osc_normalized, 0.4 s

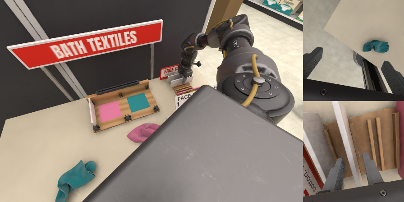R 406 -670 62, 0 0 -100, -91 42 0, 34. L 495 394 526, 0 0 -100, 0 -100 0, 110. Base. Head -45 55. Camera 101 -51 729, 41 -41 -82, -71 -71 0

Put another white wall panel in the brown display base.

[-0.001, -0.002, -0.004, 0.000, 0.000, 0.000, 1.00, 0.000, 0.000, 0.000, 0.000, 0.000, 0.000, -1.00, 0.000, 0.000, 0.000, 0.000, 0.000]
